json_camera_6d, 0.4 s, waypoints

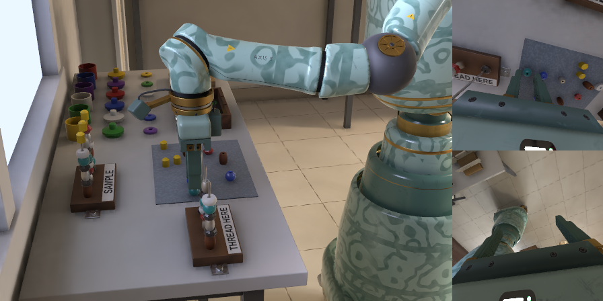R 130 -507 1578, 1 90 44, -2 -44 90, 110. L -54 43 1007, 0 90 44, -14 -44 89, 26. Camera 520, -1 -90 -44
{"right": {"position": [0.130, -0.507, 1.578], "rotation": [-1.000, 0.015, -0.017, -0.022, -0.442, 0.897], "gripper": 0.110}, "left": {"position": [-0.054, 0.043, 1.007], "rotation": [-0.990, 0.063, -0.126, -0.141, -0.439, 0.888], "gripper": 0.026}}

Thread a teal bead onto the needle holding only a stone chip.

{"right": {"position": [0.130, -0.507, 1.578], "rotation": [-1.000, 0.014, -0.017, -0.022, -0.442, 0.897], "gripper": 0.110}, "left": {"position": [-0.055, 0.061, 1.015], "rotation": [-0.990, 0.062, -0.127, -0.141, -0.439, 0.887], "gripper": 0.026}}
